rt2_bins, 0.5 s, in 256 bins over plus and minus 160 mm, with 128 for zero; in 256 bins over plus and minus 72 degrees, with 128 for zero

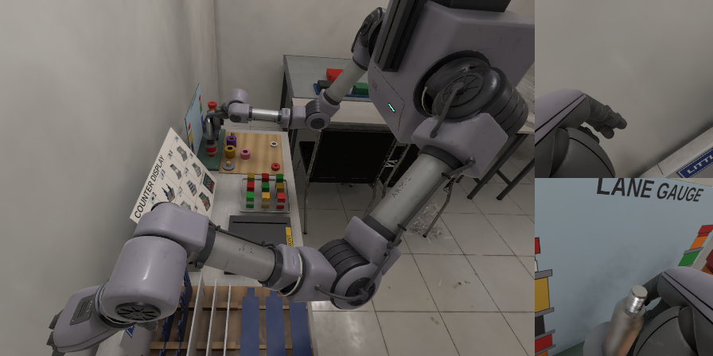R 583 -415 951, 25 23 -94, 62 -78 -2, 35, tips 15 10 125, 23 77 126, 5 45 63, -12 43 56, -28 40 51. L 615 441 1146, 0 -2 -100, -100 1 0, 96, tips 15 12 123, 26 -105 124, 5 -106 125, -16 -106 122, -40 -102 103. Base. Camera 402 605 1633, -7 -73 -68, -100 3 7

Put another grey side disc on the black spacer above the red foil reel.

0 89 119 113 128 128 128 151 128 117 129 129 139 130 128 128 130 128 128 129 128 127 130 128 128 128 128 128 128 0 128 128 128 128 128 128 128 128 128 128 128 128 128 128 128 128 128 128
